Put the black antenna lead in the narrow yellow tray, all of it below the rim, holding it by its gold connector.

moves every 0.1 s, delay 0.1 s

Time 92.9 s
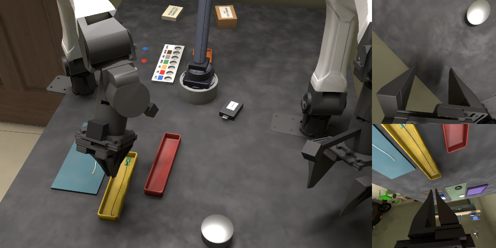C544 R462650371476583449590499456007 L554644351486596475460518590075

hold
hold
hold
hold
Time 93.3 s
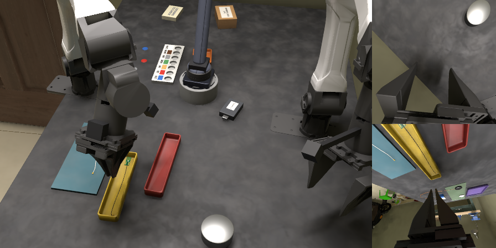C544 R462650371476583449590499456007 L554644351486596475460518590075

hold
hold
hold
hold
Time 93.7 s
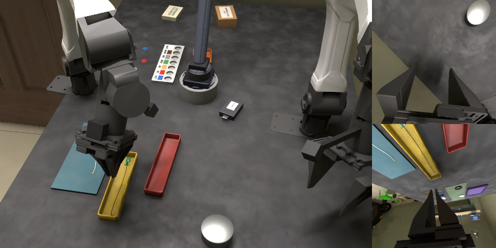C544 R462650370476583449590499456007 L554644351486596475460518590075

hold
hold
hold
hold
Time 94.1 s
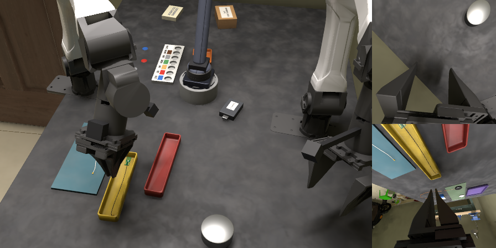C544 R462650370476583449590499456007 L554644351486596475460518590075

hold
hold
hold
hold
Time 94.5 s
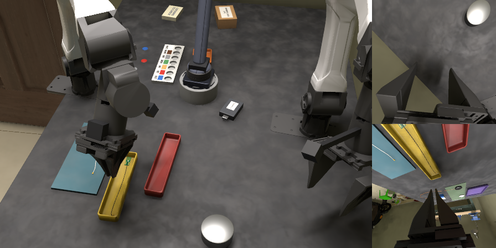C544 R462650370476583449590499456007 L554644351486596475460518590075

hold
hold
hold
hold
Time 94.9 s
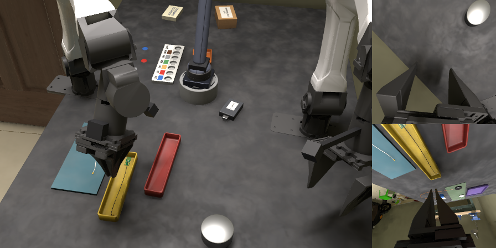C544 R462650370476583449590499456007 L554644351486596475460518590075

hold
hold
hold
hold
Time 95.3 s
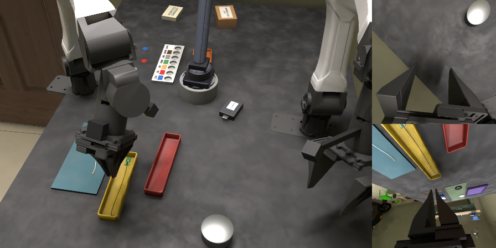C544 R462650370476583449590499456007 L554644351486596475460518590075

hold
hold
hold
hold
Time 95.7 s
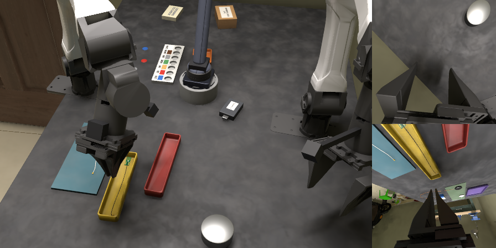C544 R462650370476583449590499456007 L554644351486596475460518590075

hold
hold
hold
hold
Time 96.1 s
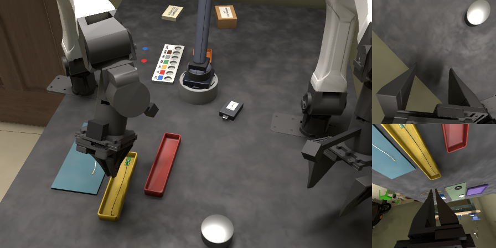C544 R462650370476583449590499456007 L554644351486596475460518590075

hold
hold
hold
hold
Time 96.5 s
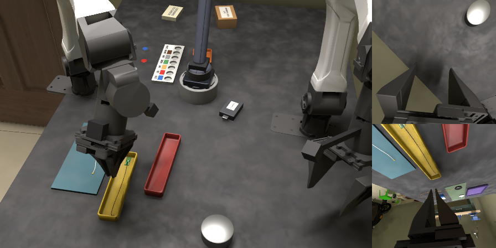C544 R462650370476583449590499456007 L554644351486596475460518590075

hold
hold
hold
hold
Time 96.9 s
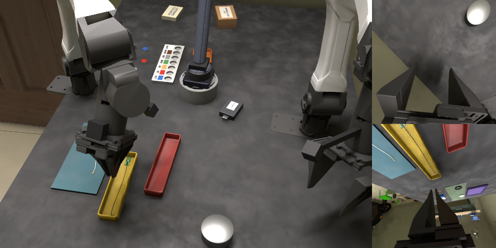C544 R462650370476583449590499456007 L554644351486596475460518590075

done
